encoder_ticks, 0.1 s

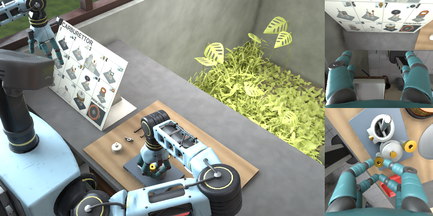R joints 108 44 -110 124 97 -77 106, 374 -123 104, 0 0 -100, 88 -48 0, 16, tips 19 -16 130, 19 16 130, -19 6 127, -19 -6 127. L joints 11 106 8 106 -69 104 -72, 371 432 274, 0 0 -100, 0 -100 0, 112, tips 19 66 131, 19 -66 131, -19 -66 131, -19 66 131. Torso joints 644. Base. Camera -143 -593 1054, 55 48 -69, 69 -73 4
3282,2547,792,3461,3151,1177,3253,16,19,-16,130,19,16,130,-19,6,127,-19,-6,127,2177,3251,2137,3258,1262,3227,1233,112,19,66,131,19,-66,131,-19,-66,131,-19,66,131,644,0,0,2048

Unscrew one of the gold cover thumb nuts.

3268,2544,805,3433,3151,1165,2810,1,19,-3,125,19,-3,123,-19,-1,123,-19,2,124,2177,3251,2137,3258,1262,3228,1233,112,19,66,131,19,-66,131,-19,-66,131,-19,66,131,644,0,0,2048
